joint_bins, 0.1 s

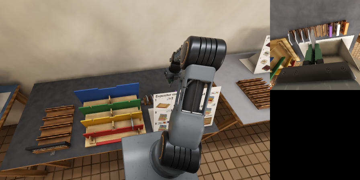R joints 22 37 100 0 42 -22, 503 -174 211, 1 0 -100, 0 -100 0, 6. Torso joints 590. Base. Camera 12 154 848, 57 -10 -81, -17 -99 0

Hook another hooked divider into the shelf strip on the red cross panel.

126 116 132 128 137 130 0 128 128 128 128
